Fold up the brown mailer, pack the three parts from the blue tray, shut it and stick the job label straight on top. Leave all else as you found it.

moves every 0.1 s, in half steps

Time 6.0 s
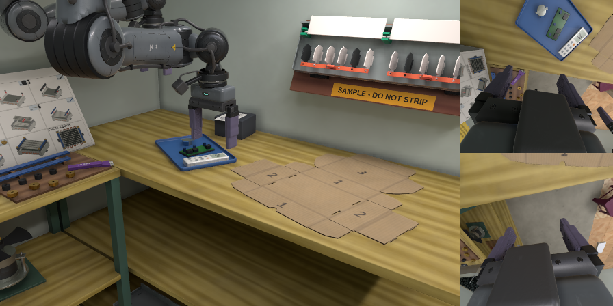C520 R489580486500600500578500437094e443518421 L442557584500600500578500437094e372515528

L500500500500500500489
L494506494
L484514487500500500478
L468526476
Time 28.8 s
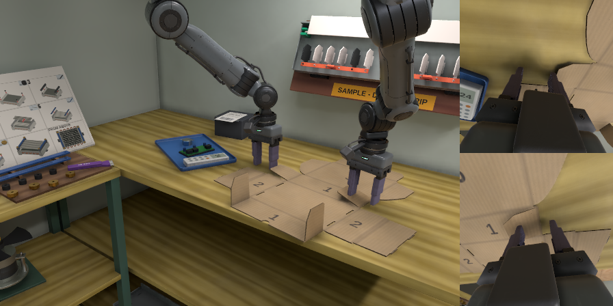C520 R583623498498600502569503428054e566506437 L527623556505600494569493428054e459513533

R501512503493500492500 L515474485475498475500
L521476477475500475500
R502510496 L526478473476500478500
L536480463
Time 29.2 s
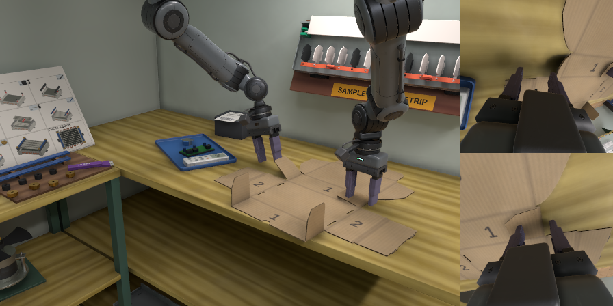C520 R583624499500600499569499428054e565505440 L531618552523594476565467432054e460513531

L542484456500500500500
L545496454514500512500
L544508456523500521500
L540524460525500525500
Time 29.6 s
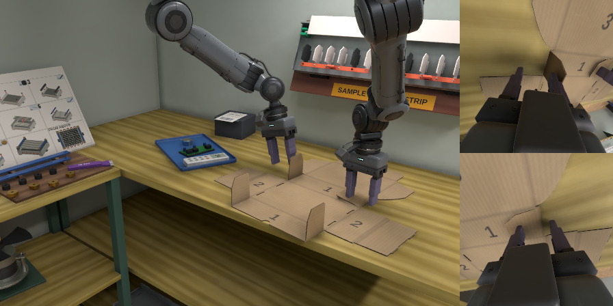C520 R583624499500600500569500428054e565505440 L540617542516597483567477430054e463514526

R502508496497500496500 L530536469525500525500
L517536482524500522500
L506528492518500517500
L500516500510500510500
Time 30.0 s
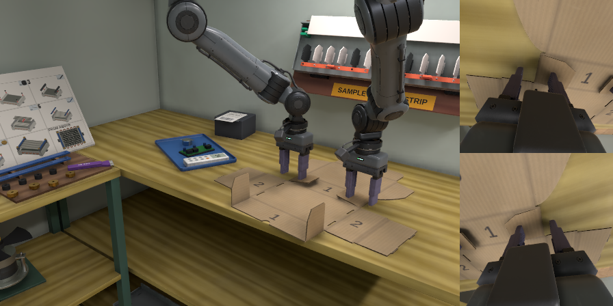C520 R583624499500600499569499428054e565505440 L545624537500600500569500428054e473514529

R503506495 L499504502
R504494493 L494490506
R508478489 L490472510
R518450480 L484448517
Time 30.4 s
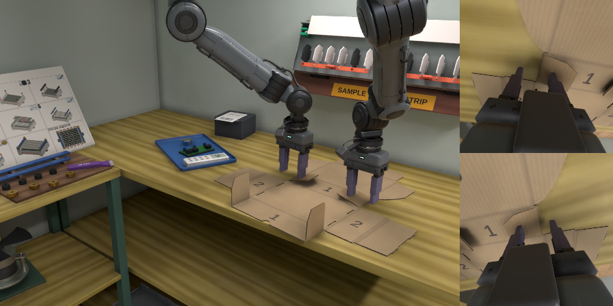C520 R584621498501600499569498428054e565506436 L544621538498600502569502428054e471514529

R527430471500500500473 L478430520
R534434454 L473434513500506500500e442494503
R536450438500500500460 L473450495500512500500
R533476418498500499460e515494422 L484474453498520499500
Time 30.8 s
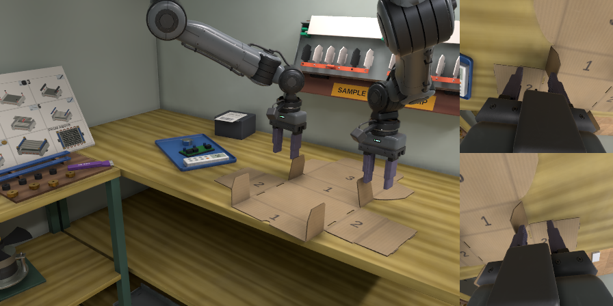C520 R590608488501600499569498428036e569507418 L539607541499600502566502425054e459513529

R528498401498500499464 L495496411498530499500
R520516395 L501508396498536499500
R513528396 L498514402498536499500
R511534399 L492534421498536499500
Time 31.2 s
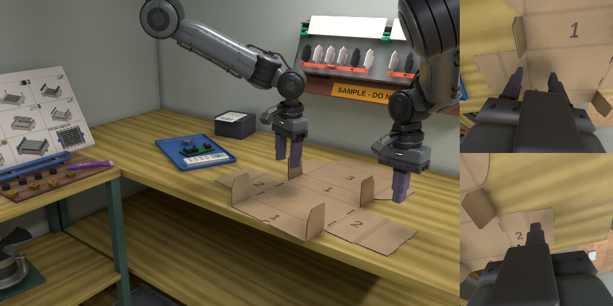C520 R595610466502600498569497428000e570505401 L538608520500600501545501411054e458513530

R509534403 L489550440498534499500
R508528418 L487548461499528502500
R506522438 L491534475499520502500
R505514466 L497518489
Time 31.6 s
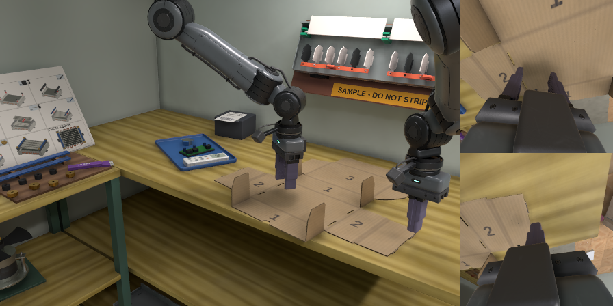C520 R596617448502600498569498428000e569502390 L536618510499600501525501403054e463513532

hold
L499500502
hold
R500502500 L501502498
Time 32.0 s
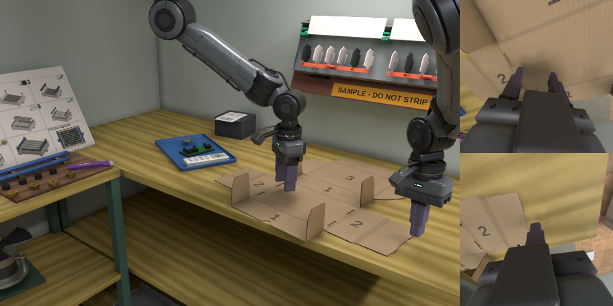C520 R596617447502600498569498428000e569502389 L535619510499600500524500403054e464514531

R497514501 L504510497
R496526503501500503500 L506520494499502497500
R496534503 L506528494
R496536503500498500500 L505530496
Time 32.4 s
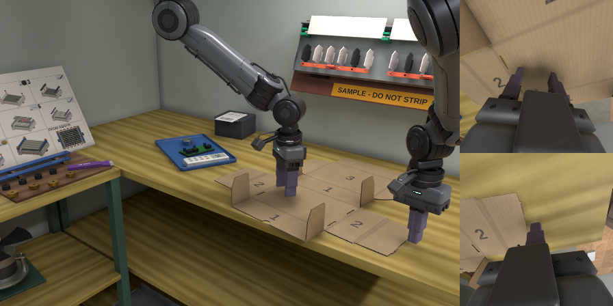C520 R596622447500600499569499428000e569504393 L536623509500600500523500403054e467514531

R494526506 L505526496
R494512508 L501520498
R491504509
R490500510 L500514500
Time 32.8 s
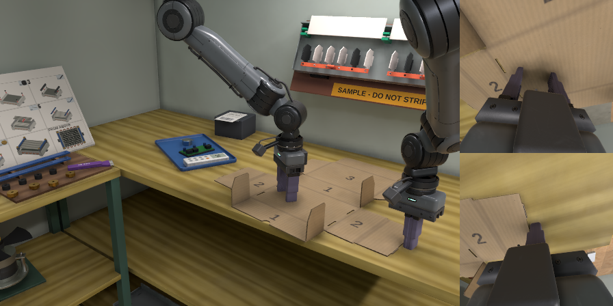C520 R595626448501600498569498428000e568505397 L537625508500600500523500403054e469514530

R488498509503500504500
R493496505508500506500
R495488504515500515500
R493478505522500523500
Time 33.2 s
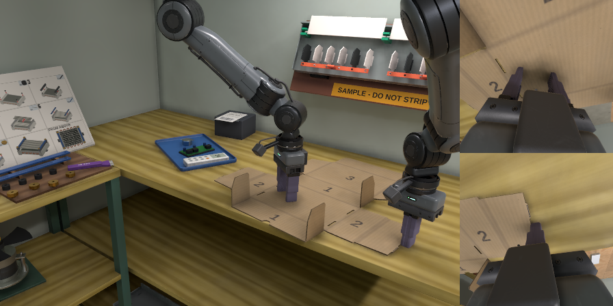C520 R594625449496600504569506428000e568505396 L537625508500600500523500403054e469514530

R491470509527500526500e518486483
R488468509527500526500
R485470515527500526500
R480472521529500527500
